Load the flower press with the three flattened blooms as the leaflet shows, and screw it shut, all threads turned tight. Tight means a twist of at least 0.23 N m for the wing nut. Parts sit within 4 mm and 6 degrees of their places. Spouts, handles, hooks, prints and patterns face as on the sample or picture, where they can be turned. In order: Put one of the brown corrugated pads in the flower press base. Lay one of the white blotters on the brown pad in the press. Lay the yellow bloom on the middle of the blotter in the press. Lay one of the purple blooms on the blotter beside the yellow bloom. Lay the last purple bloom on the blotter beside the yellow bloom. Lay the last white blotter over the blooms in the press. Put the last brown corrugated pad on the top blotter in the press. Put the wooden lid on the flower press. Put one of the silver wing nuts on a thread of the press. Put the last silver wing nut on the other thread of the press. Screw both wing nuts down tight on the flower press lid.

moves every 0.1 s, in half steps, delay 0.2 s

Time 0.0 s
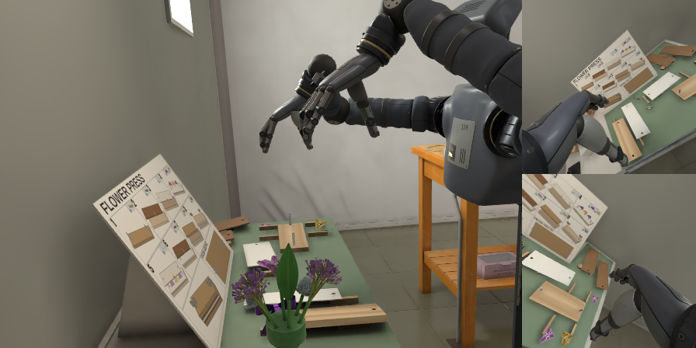C513 R512542529500600500400500502096t515488623i521606624m504606625r487607622l472604602e557526601 L533523437500600500600500498096t515512623i521394624m504394625r487393622l472396602e597518380

hold
B505500500
B519500500
B534500500
B542500500
B539500500
B528500500
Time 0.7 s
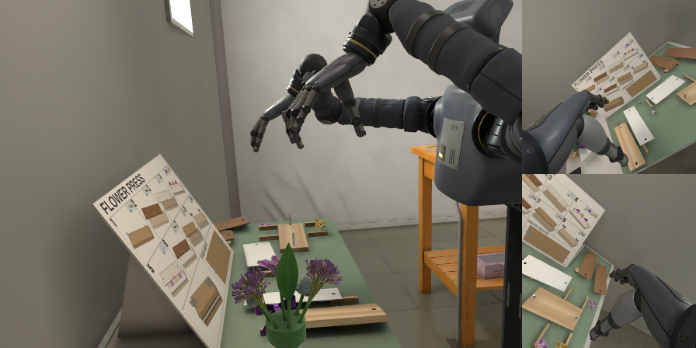C513 R503541529499600500400499502096t515488623i521606624m504606625r487607622l472604602e549526601 L524523437499600500600501498096t515512623i521394624m504394625r487393622l472396602e589518380

B512500500
hold
hold
hold
hold
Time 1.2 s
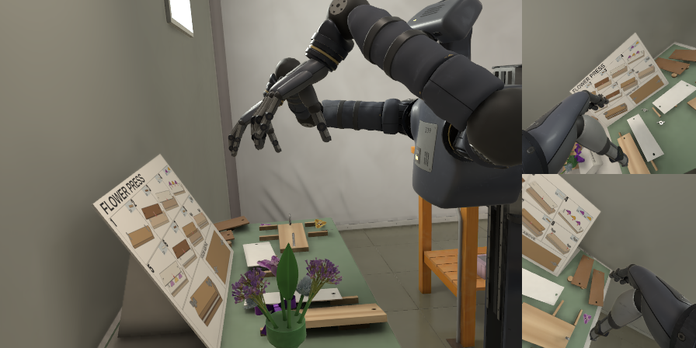C513 R492542530500600500400500502096t515488623i521606624m504606625r487607622l472604602e537526601 L513523437500600500600500498096t515512623i521394624m504394625r487393622l472396602e577518380

hold
hold
hold
hold
hold
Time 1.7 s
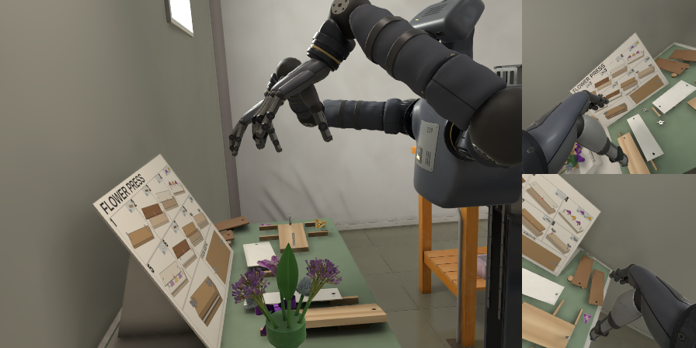C513 R492542530500600500400500502096t515488623i521606624m504606625r487607622l472604602e537526601 L513524437500600500600500498096t515512623i521394624m504394625r487393622l472396602e577518380

hold
R499502498499500498500
R506502494496500498500
R509506489492500496500e502494503
R512510485490500492500e503490505
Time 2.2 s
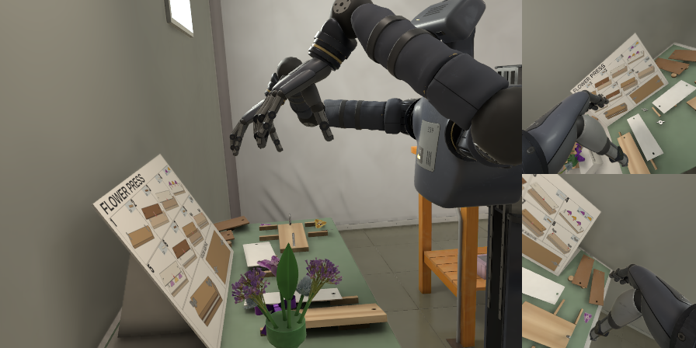C513 R492542529501600499400501502096t515488623i521606624m504606625r487607622l472604602e537526601 L513524437500600500600500498096t515512623i521394624m504394625r487393622l472396602e577518380

R514512481486502490500e503492505
R519514475481504486500e503492505
R526514471476504482500e504492507
R532514469474506479500e506490508
R535516467472510473500e506490508
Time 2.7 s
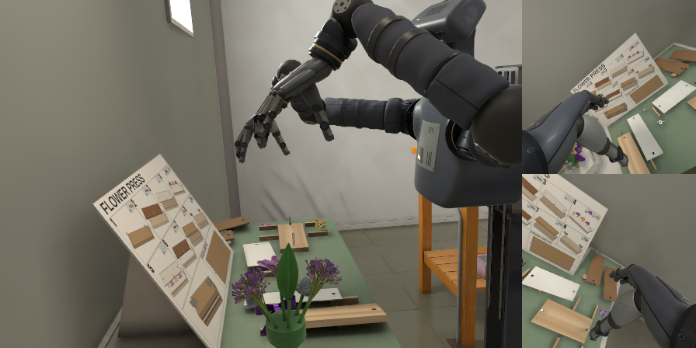C513 R497545523510598486401511503096t515488623i521606624m504606625r487607622l472604602e537525602 L513524437500600500600500498096t515512623i521394624m504394625r487393622l472396602e577518380

R540514463469514468500e508488512
R545510460466516463500e509488513
R547506459465520458500e509488513
R550500459463526452500e511486517
R550492459462532446500e512486518
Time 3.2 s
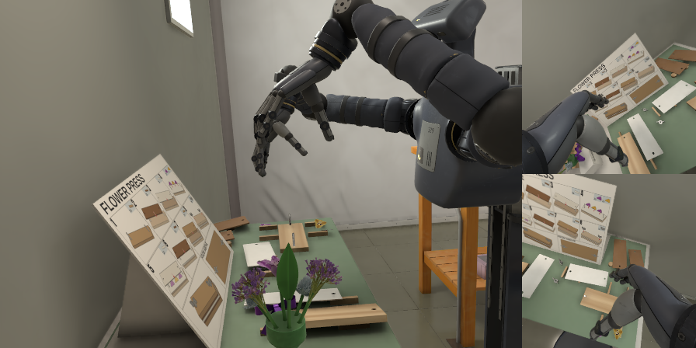C513 R509549512534583456409541507096t515488623i521606624m504606625r487607622l472604602e539522605 L513524437500600500600500498096t515512623i521394624m504394625r487393622l472396602e577518380

R545486463463538441500e512488518
R539478464463542434500e514484517
R531470467464546428500e515484519
R519462471465552422500e516486520
R505452475463556416500e516488520
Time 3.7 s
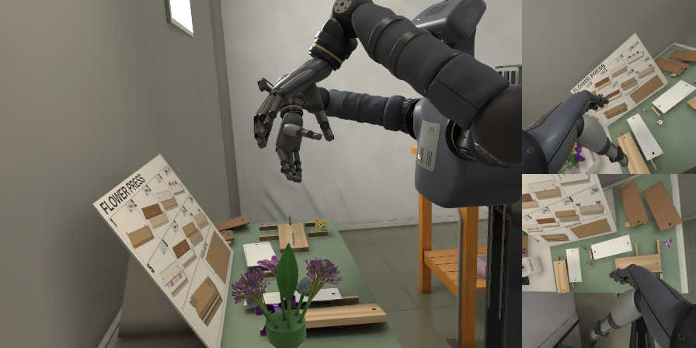C513 R522543499545536418449585510096t515488623i521606624m504606625r487607622l472604602e543518609 L513524437500600500600500498096t515512623i521394624m504394625r487393622l472396602e577518380

R487436477459558414500e516492520
R468420481451560412500e517502525
R450414493447562410500e517506525
R432422510448564405500e517508525
R418436529449562402500e518510527
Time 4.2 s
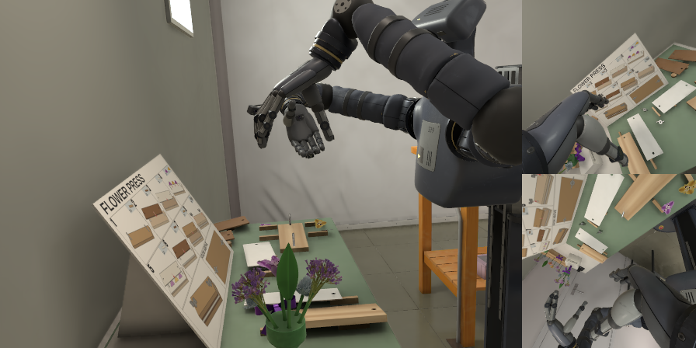C513 R516524492497477403525594477096t515488623i521606624m504606625r487607622l472604602e547515615 L513524437500600500600500498096t515512623i521394624m504394625r487393622l472396602e577518380

R407456545448562400500e517506522
R403478560449562399500
R408504571451560398500
R418528579451560398500
R430548586455560400500
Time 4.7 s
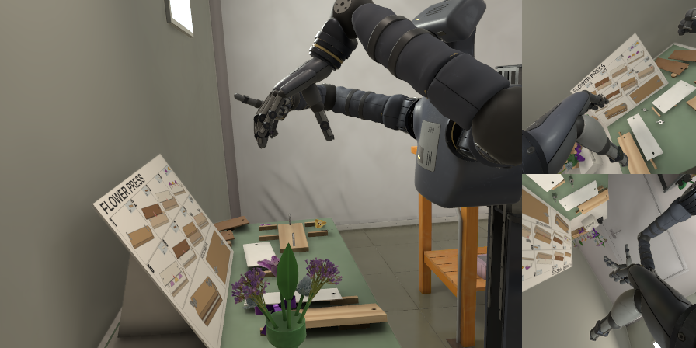C513 R489511505420480443553522418096t515488623i521606624m504606625r487607622l472604602e552516621 L513524437500600500600500498096t515512623i521394624m504394625r487393622l472396602e577518380

R445566587457558404500e518506519
R464580587456558406500
R484588583461558410500
R502590578466556414500
R519584574471552421500
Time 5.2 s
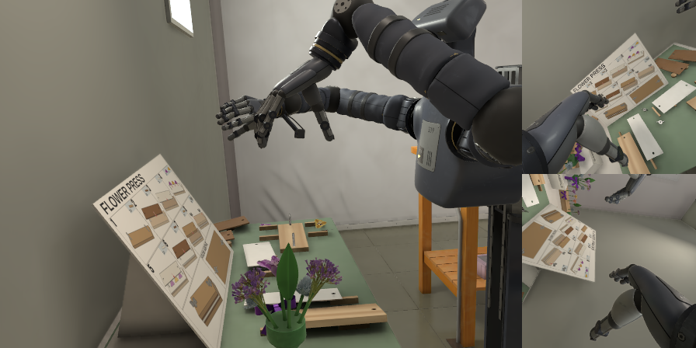C513 R474531530414550488488458410096t515488623i521606624m504606625r487607622l472604602e557519627 L513524437500600500600500498096t515512623i521394624m504394625r487393622l472396602e577518380

R530570566476548432500e518508517
R535546563485540445500e517520518
R538524556492528455500e516526516
R538512549496520462500e517524518
R539510544498514468500e513526513
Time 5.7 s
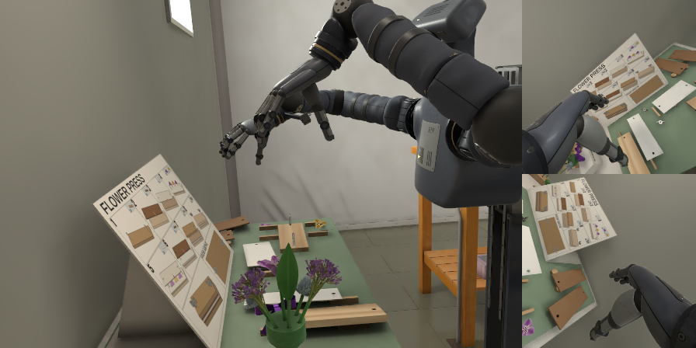C513 R482551550460591500428468439096t515488623i521606624m504606625r487607622l472604602e562522632 L513523437500600500600500498096t515512623i521394624m504394625r487393622l472396602e577518380

R540508538497510471500e512526511
R539506534498508472500e516516513
R538504528499506477500e514510510
R533502524499504481500e509516506
R527502518501500483500
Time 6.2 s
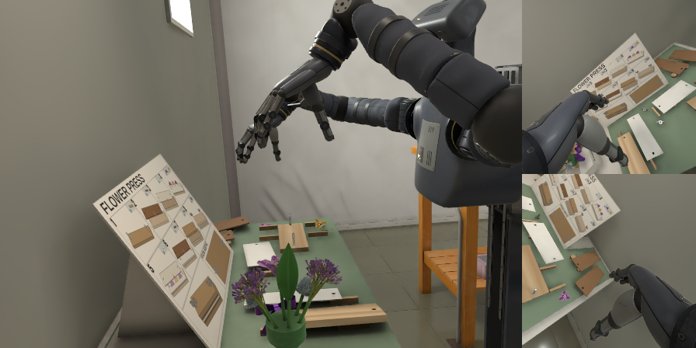C513 R495554560488599500415490449096t515488623i521606624m504606625r487607622l472604602e566528636 L513524437500600500600500498096t515512623i521394624m504394625r487393622l472396602e577518380

R521502513501500487500
R514500510500502493500
R508498504499500496500
hold
R500500500
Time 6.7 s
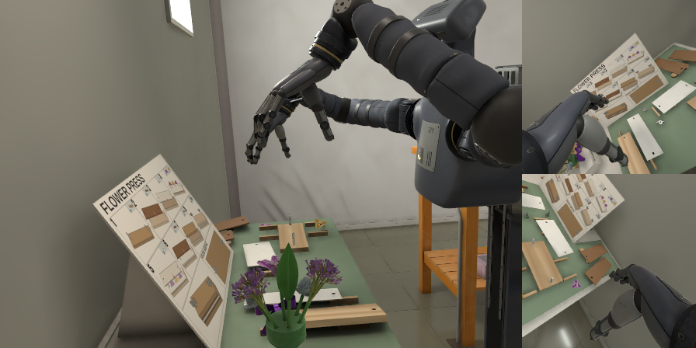C513 R501554564499600500413500450096t515488623i521606624m504606625r487607622l472604602e569530638 L513524437500600500600500498096t515512623i521394624m504394625r487393622l472396602e577518380

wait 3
Rr500497501
Ri501500500m501500500r500476499l501488505
Ri502500500m502500500r501442481l505457504
Rr502439455l507437481
Ri502500500r503460449l506449455
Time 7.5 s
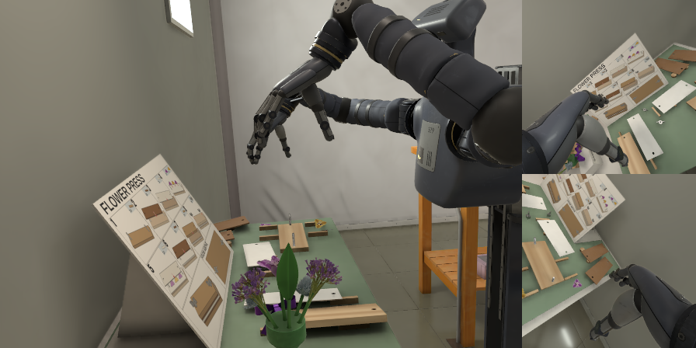C513 R501554564500600500414500449096t515488623i522606624m504606625r487592622l472598605e569530638 L513524437500600500600500498096t515512623i521394624m504394625r487393622l472396602e577518380

Rl502476457
Rr501499487l500498476
Rl501500494
R499500498500502500500t500505501i500491501m500494500r500500496l501500496
R493504497500508500500t500512501i500485501m500488500
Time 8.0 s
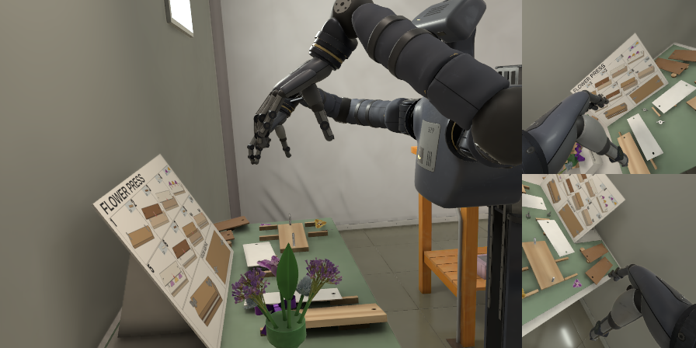C513 R501554564500600500414500449096t515488623i524605624m506606625r490540570l478539563e569530638 L513524437500600500600500498096t515512623i521394624m504394625r487393622l472396602e577518380

R486508493500518500500i500486501m500488500
R476516485502530499500t500513500i500489500m500488500
R465522480501542497500t500511500i500496500m500489500 L500500500
R457526476502552496500t500507500i500496500m500495500
R453530473503558498500t500505500i500497500m500495500
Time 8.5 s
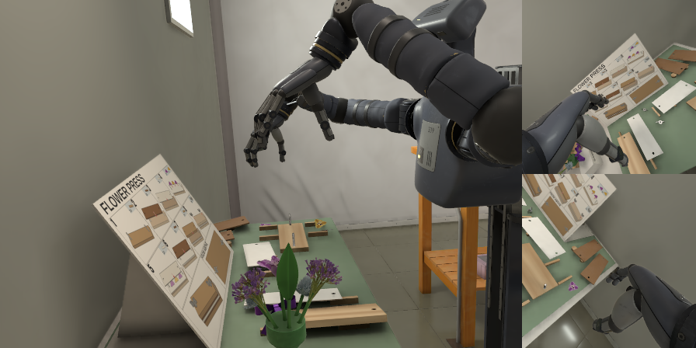C513 R497557562501600500406501465072t515502624i524588626m506592625r490540566l479539560e565530635 L513523438500600500600500498096t515512623i521394624m504394625r487393622l472396602e577518380

R449530471503560498500t500506500m500498500l500500499
R451530473503560498500t500501500i500500499m501499500
R451530473504558499500i500500499m501499500
R452530472504558499500i500501500
R452530472504560499500t500499500i500500501m500499500
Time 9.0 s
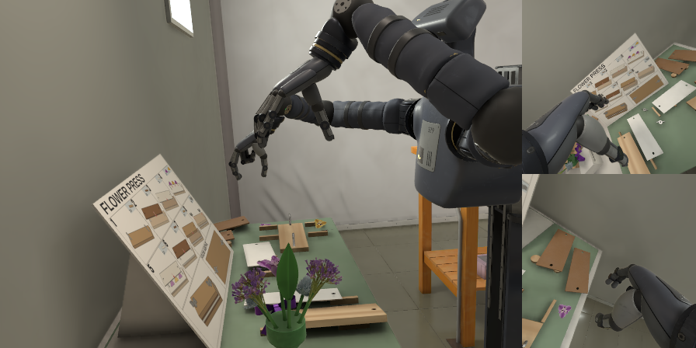C513 R484565555504600501402504520060t515510624i524585625m506586625r490540566l479539559e549530620 L513523437500600500600500498096t515512623i521394624m504394625r487393622l472396602e577518381

R451532473506560498500
R451532473506558498500i500499500
R451530473506558498500e463506397
R451530473506560498500e468504387
R453530473504558499500e476508381
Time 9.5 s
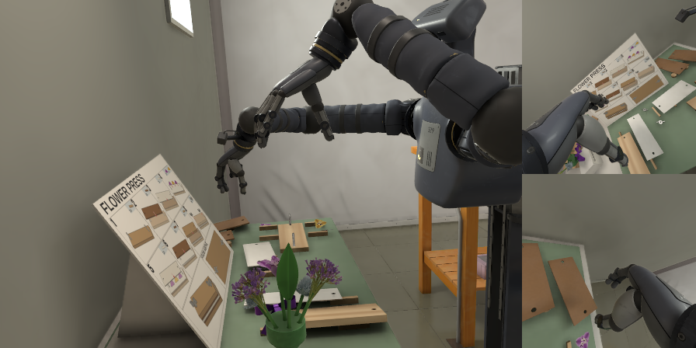C513 R470574548508600502428504569061t515509624i524585626m507585625r490540566l479539559e535532596 L513524437500600500600500498096t515512623i521394624m504394625r487393622l472396602e577518381

R458532477506550501500e487512384
R463532481506540501500
R476530490504530499500
R487526494503518501500
R494518499501508502500
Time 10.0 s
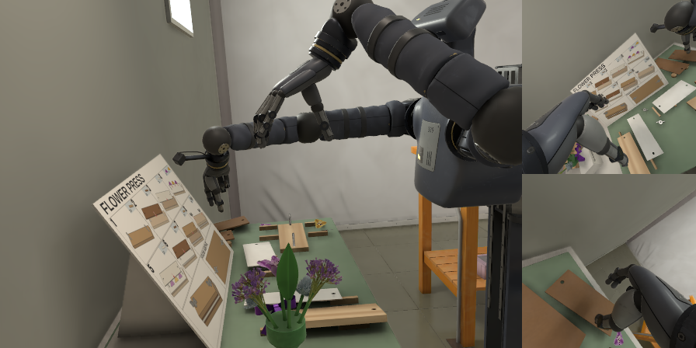C513 R459582541510599503467501594061t515509624i524585625m507585625r490540566l479539559e529534564 L513524437500600500600500498096t515512623i521394624m504394625r487393622l472396602e577518380

R498510501
R499504503
hold
R500500500
hold
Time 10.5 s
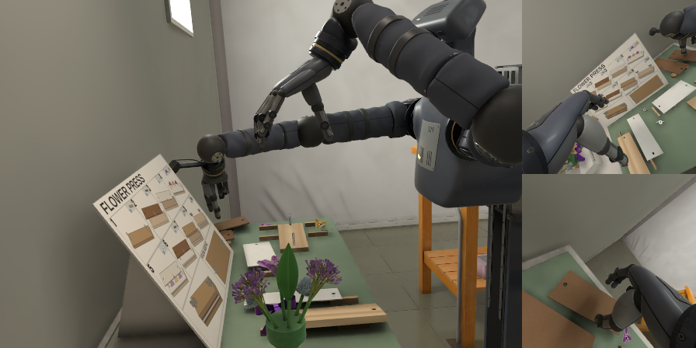C513 R458586541510599503473500596061t515509624i524585625m507585625r490540566l479539559e530536555 L513523438500600500600500498096t515512623i521394624m504394625r487393622l472396602e577518380

hold
hold
R498506501
R497514499
R498522497
R498526497
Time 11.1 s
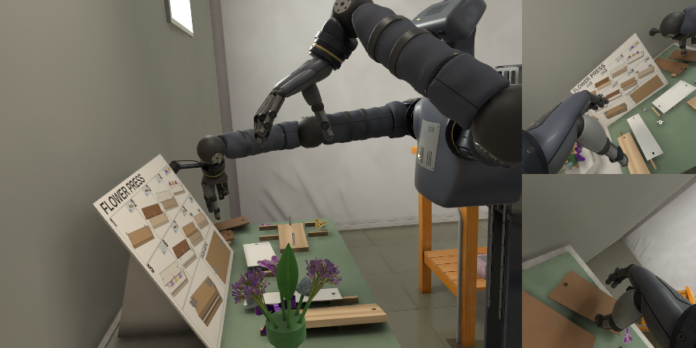C513 R458587541510599503473500596061t515509624i524585625m507585625r490540566l479539559e530537555 L513523437500600500600500498096t515512623i521394624m504394625r487393622l472396602e577518380

R499526498
R500522500
R501520502498500501500
R503518501
R503512501
